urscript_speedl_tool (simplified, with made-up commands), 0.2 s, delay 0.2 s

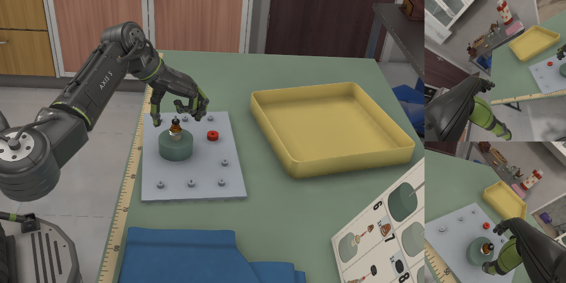R -55 572 871, 1 100 0, 93 -1 38, 72, tips 15 3 124, 23 89 125, 6 92 125, -10 40 66, -22 39 59. L -242 354 1132, 0 100 0, -93 0 -36, 96, tips 15 12 123, 21 -106 124, 4 -106 125, -13 -107 122, -28 -104 102. Base. Camera 674, 2 59 81, 100 -4 0

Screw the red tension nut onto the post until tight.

right: speedl(in_tool([0.022, 0.093, -0.023, 0.00, 0.00, 0.00]), a=5)
right: rq_move(125)
right: set_thumb([-0.001, -0.029, 0.001])
right: set_index([0.000, 0.016, 0.001])
right: set_middle([0.000, 0.003, 0.001])
right: set_ring([0.000, 0.000, 0.000])
right: set_little([0.000, 0.000, 0.000])
left: speedl(in_tool([0.000, 0.000, 0.000, 0.00, 0.00, 0.00]), a=5)
left: rq_move(0)
left: set_thumb([0.000, 0.000, 0.000])
left: set_index([0.000, 0.000, 0.000])
left: set_middle([0.000, 0.000, 0.000])
left: set_ring([0.000, 0.000, 0.000])
left: set_little([0.000, 0.000, 0.000])
set_base([0.000, 0.000, 0.00])
